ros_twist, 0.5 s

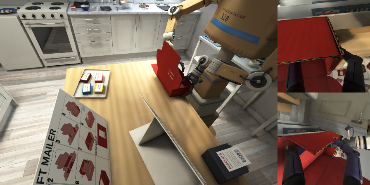R 296 -55 895, -10 86 -50, -21 47 86, 60, tips 0 -39 146, 0 38 146. L 364 112 862, 48 9 -87, 1 99 11, 58, tips 0 38 146, 0 -36 146. Base. Camera 859 628 1465, -25 -67 -70, -96 28 6

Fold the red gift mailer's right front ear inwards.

right_twist: {linear: {x: 0.046, y: -0.066, z: 0.014}, angular: {x: 0.08, y: -0.21, z: -0.25}}
right_gripper: {position: 0.060}
right_thumb: {thumb_x: 0.000, thumb_y: 0.000, thumb_z: 0.000}
right_index: {index_x: 0.000, index_y: 0.000, index_z: 0.000}
left_twist: {linear: {x: 0.000, y: 0.001, z: 0.000}, angular: {x: 0.00, y: 0.00, z: 0.00}}
left_gripper: {position: 0.086}
left_thumb: {thumb_x: 0.000, thumb_y: 0.000, thumb_z: 0.000}
left_index: {index_x: 0.000, index_y: -0.002, index_z: -0.001}
cmd_vel: {linear: {x: 0.000, y: 0.000}, angular: {z: 0.000}}
